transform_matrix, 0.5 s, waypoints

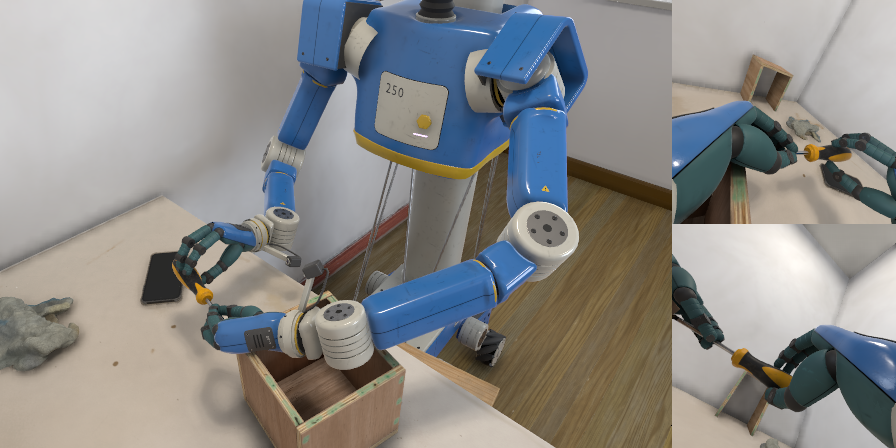R 637 -107 859, 94 -1 -33, 33 -10 94, 29, tips 15 23 124, 24 67 125, 6 68 125. L 670 1 859, -28 -88 -38, -95 31 -2, 0, tips 15 -42 124, 23 -51 125, 6 -52 125. Base. Camera 1004 483 1443, -64 -49 -59, -61 79 0
right matrix: 0.043 0.325 0.945 0.637 0.995 -0.104 -0.009 -0.107 0.095 0.940 -0.328 0.859; gripper: 0.029; thumb: 0.015 0.023 0.124; index: 0.024 0.067 0.125; middle: 0.006 0.068 0.125
left matrix: -0.133 -0.950 -0.283 0.670 -0.354 0.312 -0.882 0.001 0.926 -0.017 -0.378 0.859; gripper: 0.000; thumb: 0.015 -0.042 0.124; index: 0.023 -0.051 0.125; middle: 0.006 -0.052 0.125
base: 0.000 0.000 0.000

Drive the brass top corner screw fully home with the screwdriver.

right matrix: 0.043 0.327 0.944 0.638 0.995 -0.104 -0.009 -0.106 0.095 0.939 -0.329 0.858; gripper: 0.024; thumb: 0.015 0.025 0.124; index: 0.024 0.060 0.125; middle: 0.006 0.065 0.125
left matrix: -0.110 -0.950 -0.291 0.669 -0.327 0.311 -0.893 0.000 0.939 -0.003 -0.345 0.852; thumb: 0.016 -0.047 0.122; index: 0.023 -0.049 0.125; middle: 0.006 -0.049 0.124
